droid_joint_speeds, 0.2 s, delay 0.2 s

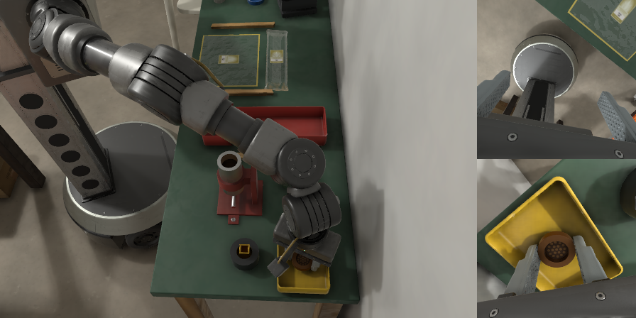R joints -55 123 -8 48 -39 55 -132, 403 -805 824, 0 0 -100, -69 72 0, 42. L joints 136 -1 -87 114 -68 42 -145, 315 -28 1032, 0 0 -100, 0 -100 0, 110. Torso joints 581. Base. Camera 239 -1069 1618, 13 56 -82, 94 -32 -7

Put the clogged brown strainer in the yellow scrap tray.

[0.02, 0.00, 0.00, 0.02, -0.02, -0.02, 0.01, 0.49, 0.00, 0.01, 0.00, 0.01, 0.00, 0.00, 0.00, 0.00, 0.000, 0.000, 0.000, 0.00]
